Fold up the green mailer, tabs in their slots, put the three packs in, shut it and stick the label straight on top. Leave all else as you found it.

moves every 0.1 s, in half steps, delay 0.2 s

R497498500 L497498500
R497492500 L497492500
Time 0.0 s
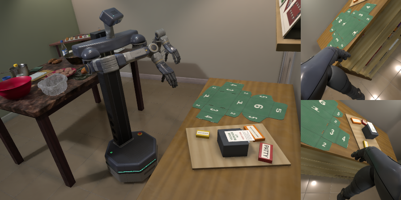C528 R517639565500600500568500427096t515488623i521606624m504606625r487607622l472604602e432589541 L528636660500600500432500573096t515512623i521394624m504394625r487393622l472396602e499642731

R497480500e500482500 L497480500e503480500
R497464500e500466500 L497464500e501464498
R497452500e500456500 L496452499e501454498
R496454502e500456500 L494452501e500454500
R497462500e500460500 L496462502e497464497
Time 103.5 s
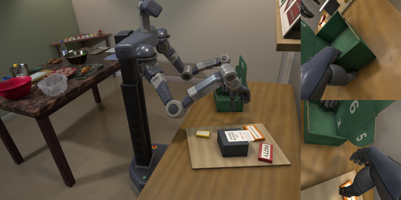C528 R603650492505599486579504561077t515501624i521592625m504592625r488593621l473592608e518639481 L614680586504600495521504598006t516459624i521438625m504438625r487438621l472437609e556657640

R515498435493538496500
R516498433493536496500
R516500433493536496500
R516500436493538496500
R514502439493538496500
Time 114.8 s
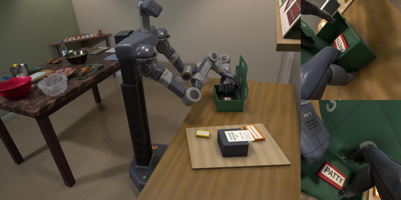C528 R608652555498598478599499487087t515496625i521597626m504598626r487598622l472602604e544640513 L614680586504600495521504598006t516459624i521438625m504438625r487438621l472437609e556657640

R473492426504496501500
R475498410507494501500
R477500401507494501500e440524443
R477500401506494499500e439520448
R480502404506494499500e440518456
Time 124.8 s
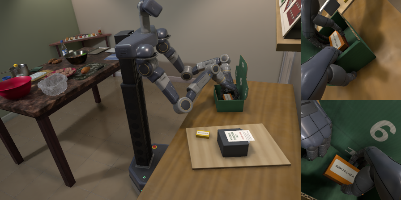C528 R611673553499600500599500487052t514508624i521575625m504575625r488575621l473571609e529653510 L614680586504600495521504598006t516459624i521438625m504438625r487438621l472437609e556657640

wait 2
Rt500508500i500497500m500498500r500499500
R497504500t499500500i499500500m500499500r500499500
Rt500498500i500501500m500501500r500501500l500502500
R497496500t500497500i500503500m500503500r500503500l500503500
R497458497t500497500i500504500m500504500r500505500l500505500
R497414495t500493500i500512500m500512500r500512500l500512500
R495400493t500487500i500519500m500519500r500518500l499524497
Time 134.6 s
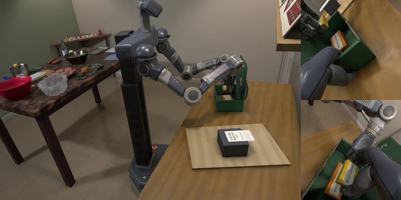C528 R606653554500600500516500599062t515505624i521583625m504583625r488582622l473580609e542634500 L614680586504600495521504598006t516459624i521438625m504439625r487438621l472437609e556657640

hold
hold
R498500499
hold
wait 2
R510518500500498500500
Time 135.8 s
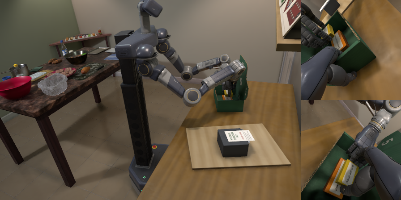C528 R609667554500600500515500599062t515505624i521583625m504583625r488582622l473580609e541637501 L614680586504600495521504598006t516459624i521438625m504439625r487438621l472437609e556657640

R498518499
Rt501514500m500495498
hold
hold
Rt500507500i500497500m500498500r500499500 L499516502t502490496i500503499m500503498
R499500502t499500500i500499500m500500501r500500501 L499522502t502482493i500507498m500505498r501502500
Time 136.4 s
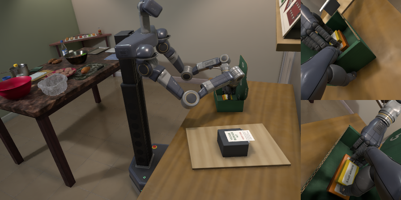C528 R609670553501600500515500599062t515505624i521583625m504583624r488582622l473580609e539639502 L614680586504600495521504598006t516459624i521438625m504439625r487438621l472437609e556657640

Rt500498500i500501500m500501501r500502500l500502500 L499524502t503480492i500508498m500506498
R500498500t500497500i500503500m500503500r500503500l500503500 Lt501480491i500510497
Rt500497500i500504500m500504500r500504499l500504500 Lm501505498r500502499
R501490498t500496500i500508500m500507500r500508500l500509499
R500454497t500499500i500506500r500507500l500510499
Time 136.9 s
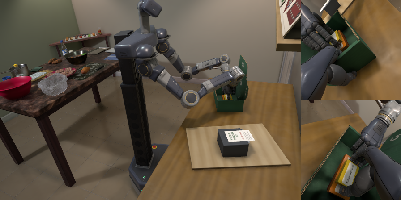C528 R609670553500600500515500599070t515501624i521587625m504587625r487586622l473584609e540639502 L614680585504600494521505598004t517458623i521438624m504439624r488439621l472437609e556657640

R498416496t500501500m500504500
R497408495503506500500
R495422493504512498500l500501500
R495438491507522498500
R492448491508532496500e482504478
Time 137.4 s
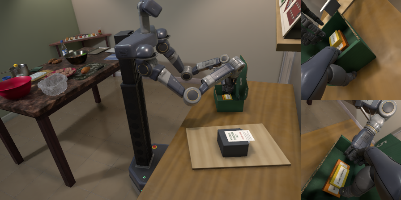C528 R608651552501600501519498598075t515501624i521592625m504591625r487592622l472593608e542633499 L614680585504600494521505598004t517458623i521438624m504439624r488440621l472437609e556657640

R490452490509538495500e476508475
R490452490511536493500
R490452490512536495500
R489452491512536495500
R491452492511536493500
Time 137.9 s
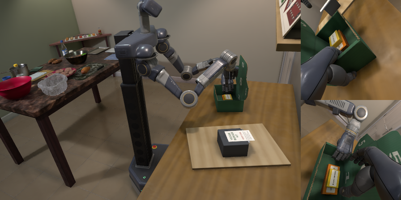C528 R606636549509599510552487584075t515502624i521592625m504591625r487592622l473593608e537636494 L614680585504600494521505598004t517458623i521438624m504439624r488440621l472437609e556657640

R492452491509536495500
R490452490509536495500
R491454492509534495500
R494472495508522496500
hold
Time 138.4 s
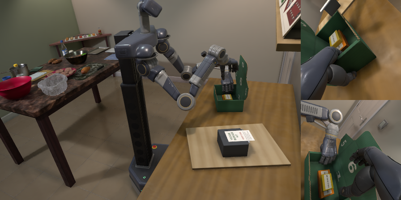C528 R603623547519597515575476562075t515502624i521592625m504591625r487592622l473593608e534637492 L614680585504600494521505598004t517458623i521438624m504439624r488440621l472437609e556657640

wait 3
R502500501
hold
R502502501
R502502501
hold
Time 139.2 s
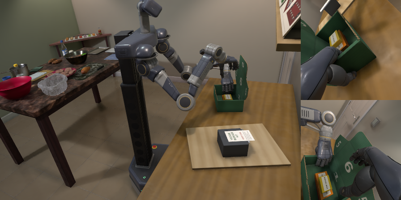C528 R603623547519597516576475561075t515502624i521592625m504591625r487592622l473593608e533637492 L614680585504600494521505598004t517458623i521438624m504439624r488440621l472437609e556657640

hold
R510474503501516496500t500506500i500494500m500495500r500496500l500495501
R519446505502532491500
R522434508503536490500t500506500i500494500m500495500r500496500l500495501
R524438509505538491500t500505500i500494500m500495500r500496500l499499499e533454504
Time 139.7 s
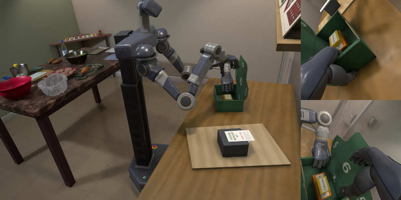C528 R605618548524596514581473551067t515506624i521587625m504588625r487589622l473587610e536634492 L614680585504600494521505598004t517458623i521438624m504439624r488440621l472437609e556657640

R524442509505538491500t500505500i500494500m500495500r500496500l499501499
R528446510503536490500t500505500i500495500m500495500r500495500l499503498
R537452512502536491500t500504500i500495500m500495500r500495500l499503498
R549462516502538491500t500504500i500495500m500495500r500495500l499504498
R563478521502538491500t500504500i500495500m500495500r500495500l499508498
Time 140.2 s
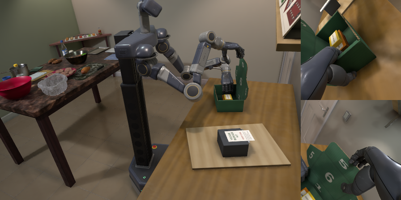C528 R613602550535593507591464520052t515513624i521579625m504581625r488583622l473582611e546622496 L614680585504600494521505598004t517458623i521438624m504439624r488440621l472437609e556657640

R569492523499536492500t500504500i500495500m500495500r500495500
R555510522499528492500t500504500i500495500m500495500r500495500
R537522518500520490500t500504500i500496500m500495500r500495500
R518534512500514490500t500504500i500496500m500495500r500494500e500516510
R508540509499510492500t500504500i500496500m500495500r500494500
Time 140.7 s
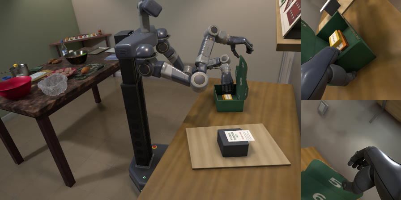C528 R628601555543590496590457493039t515518624i521571625m504573625r488575622l472590609e553617506 L614680585504600494521505598004t517458623i521438624m504439624r488439621l472437609e556657640

R501546508499510492500t500504500i500496500m500495500r500494500
R500544510499508492500i500496500m500495500r500494500
R499526507t500503500i500496500m500495500r500494500
R500510503t500504500i500496500m500495500r500494500
Ri500496500m500495500r500494500
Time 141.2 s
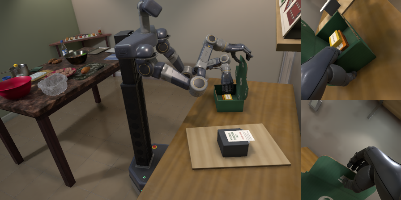C528 R630611557549587492586450486027t515523624i521565625m504565625r488566622l472590609e551624507 L614680585504600494521505598004t517458623i521438624m504439624r488439621l472437609e556657640

Rt500504500i500495500m500495500r500494500
Rt500504500i500495500m500495500r500494500
Rt500504500i500495500m500495500r500494500
Rt499504500i500495500m500495500r500494499
Rt499504500i500495500m500495500r500494499
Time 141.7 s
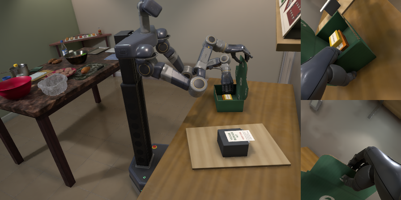C528 R629611557549587492586451486014t516529624i521558625m504558626r488557622l472590609e551624507 L614680585504600494521505598004t517458623i521438624m504439624r488439621l472437609e556657640

Rt500504500i500495500m500494500
Rt500504500i500495500r500498500
Rt500502499i500499499m500499499r500499500
Rt501507497i500497498m500499498
Rt501513495i499495497m500498498r500498499
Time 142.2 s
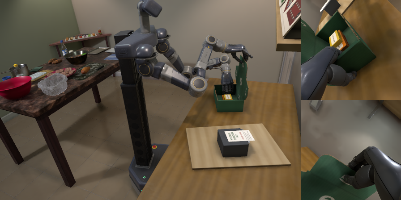C528 R629611557549587492586451487004t515532624i521552625m504551625r488552622l472590609e551624507 L614680585504600494521505598004t517458623i521438624m504439624r488439621l472437609e556657640

Rt502515495i499494497
Rt501513496r500497499
R497500500500502497500i500495498
R482504500499502489500m501497498
R465510505497500482500
R459516505496500476500r501496498
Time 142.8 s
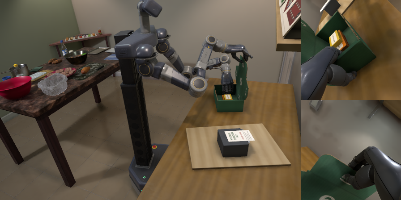C528 R628612557552585491584448486001t515535623i521551624m504551624r487552622l472590609e550625506 L614680585504600494521505598004t517458623i521438624m504439624r488439621l472437609e556657640

R462522505496500476500e468540482
R471530504496500476500t501511497e466542482
R483538502496502473500t501510497e461546484
R504546498496502473500
R524554496496500479500t501509497m500496499r500497499
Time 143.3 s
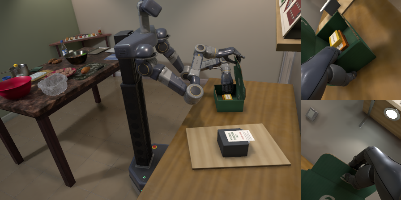C528 R619614559571569488568428489000t515539622i521553625m505553625r487553622l472590609e542635502 L614680585505600494521505598004t516458623i521438624m504439624r488439621l472437609e556657640

R535554495499500486500
R539544493498500490500
R539534493498500490500
R539530493499500492500
R539528493499500492500e499502502
